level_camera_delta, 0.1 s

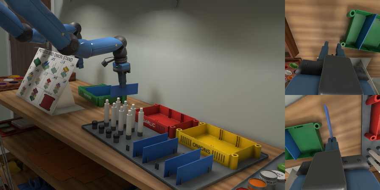R -80 404 1603, 11 99 8, 57 0 -82, 3. L -360 369 1887, 12 99 8, 56 0 -83, 28. Base. Camera 527, 2 27 96, 100 -6 0

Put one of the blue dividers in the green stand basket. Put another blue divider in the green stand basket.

R499500501500500500497 L499500501500500500500 B498552500
